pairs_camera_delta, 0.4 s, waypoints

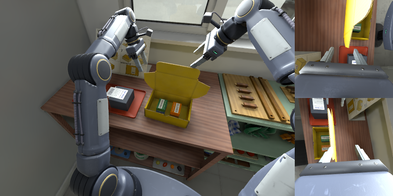R 211 -173 541, -38 28 88, 33 -85 41, 72. L -23 -172 658, 32 73 60, -33 68 -65, 64. Base. Head 18 48. Camera 598, 0 -67 -74

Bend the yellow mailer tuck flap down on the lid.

R: position x=-13 y=+63 z=+19 rotation rx=-6.1 ry=-1.0 rz=+0.6 grip=+1 | L: position x=+0 y=+0 z=+1 | base forward=+0 left=+0 turn_left=+0.0 | head pan=-0.2 tilt=+0.0
